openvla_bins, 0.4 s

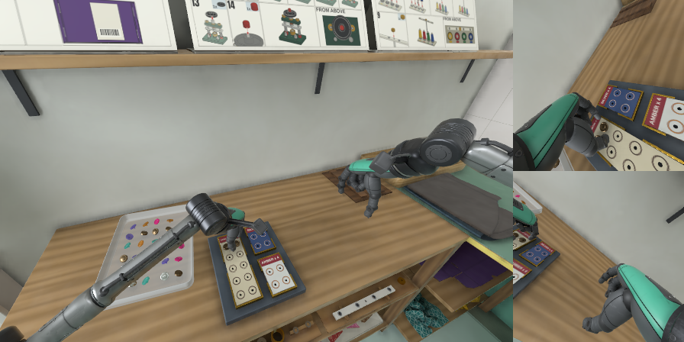R 237 70 489, 0 84 54, -36 -51 78, 49, tips 15 3 125, 15 91 125, 6 43 74, -10 40 66, -22 39 60. L -58 195 569, -2 85 53, -25 51 -82, 19, tips 15 -24 124, 15 -72 126, 7 -44 74, -10 -40 66, -22 -39 59. Base. Head -6 26. Camera 522, 1 -84 -54

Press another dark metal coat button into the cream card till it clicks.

128 128 128 128 128 128 132 128 128 128 128 128 128 128 128 128 128 128 128 128 128 128 126 135 116 109 125 131 50 128 128 128 128 131 128 128 128 128 128 128 128 128 128 128 128 128 128 128 128
